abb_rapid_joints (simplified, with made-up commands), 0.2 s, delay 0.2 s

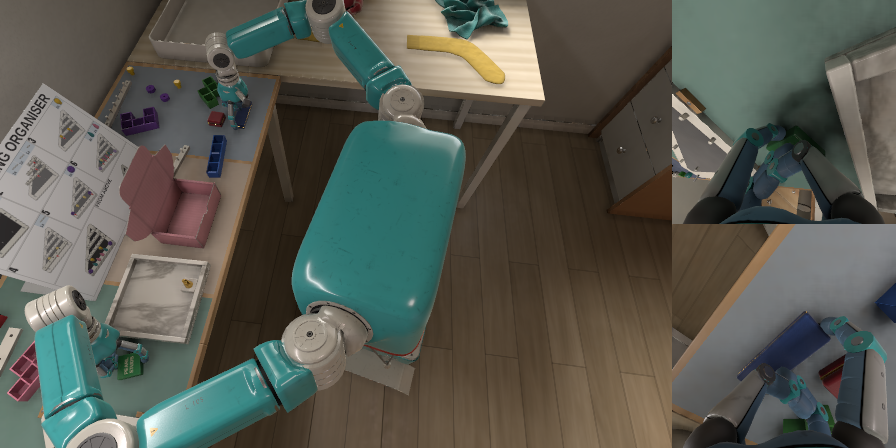R joints 98 63 -95 81 105 -76 23, 562 -327 775, -1 0 -100, 98 20 -1, 0, tips 0 23 83, 57 0 122, 0 -2 100, -57 0 122. L joints 85 72 -80 91 -90 99 -21, 486 423 773, -19 29 -94, 50 -80 -34, 0, tips 0 -23 80, 7 0 123, 0 6 96, -53 0 123. Torso joints 261. Base. Camera 15 337 1602, 15 -43 -89, -94 -33 0
T_ROB_R: MoveAbsJ [98.1,63.4,-95.1,80.8,105.4,-76.0,22.9], v10, fine, tool0;
T_ROB_R: g_MoveTo 0.0;
T_ROB_R: Set_thumb [0.0,22.8,82.8];
T_ROB_R: Set_index [57.4,0.0,122.4];
T_ROB_R: Set_middle [0.0,-1.7,99.9];
T_ROB_R: Set_ring [-57.1,0.0,122.4];
T_ROB_L: MoveAbsJ [85.0,71.7,-79.8,90.6,-90.4,98.7,-21.4], v10, fine, tool0;
T_ROB_L: g_MoveTo 0.0;
T_ROB_L: Set_thumb [0.0,-23.3,79.9];
T_ROB_L: Set_index [6.9,0.0,123.1];
T_ROB_L: Set_middle [0.0,5.6,96.4];
T_ROB_L: Set_ring [-53.4,0.0,122.7];
Set_torso [261.1];
Set_base [0.0,0.0,0.0];

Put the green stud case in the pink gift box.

T_ROB_R: MoveAbsJ [98.2,63.4,-95.1,80.7,105.5,-76.1,22.8], v10, fine, tool0;
T_ROB_R: Set_thumb [0.0,23.7,85.5];
T_ROB_R: Set_index [48.6,0.0,123.2];
T_ROB_R: Set_middle [0.0,-9.4,90.6];
T_ROB_R: Set_ring [-49.2,0.0,123.2];
T_ROB_L: MoveAbsJ [85.1,71.8,-79.7,90.6,-90.4,98.9,-21.4], v10, fine, tool0;
T_ROB_L: Set_thumb [0.0,-23.2,84.8];
T_ROB_L: Set_index [-3.0,0.0,117.5];
T_ROB_L: Set_middle [0.0,12.4,86.2];
T_ROB_L: Set_ring [-41.2,0.0,123.3];
Set_base [-0.1,0.0,0.0];
